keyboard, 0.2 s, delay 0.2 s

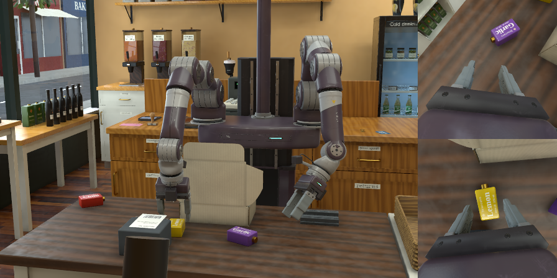R -107 534 1543, 3 97 26, 100 -1 -10, 69. L 238 509 1479, -58 75 -32, -24 22 95, 54. Base. Camera 593, 0 19 98, 100 1 0

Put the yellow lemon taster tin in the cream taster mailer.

R> f8 w1 x3
